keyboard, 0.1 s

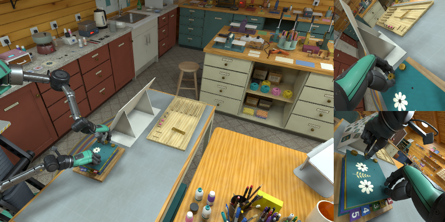R -358 895 712, 36 91 22, 75 -42 50, 3, tips 15 38 124, 23 56 126, 6 56 126, -10 40 66, -21 39 60. L -339 892 861, 1 100 1, -60 1 -80, 12, tips 15 -32 124, 25 -58 126, 6 -60 125, -10 -43 56, -22 -42 51. Base. Camera 977, 1 61 79, 100 -1 0

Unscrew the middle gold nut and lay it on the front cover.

R> z13 L> q1 x12 thumb 0 -1 0
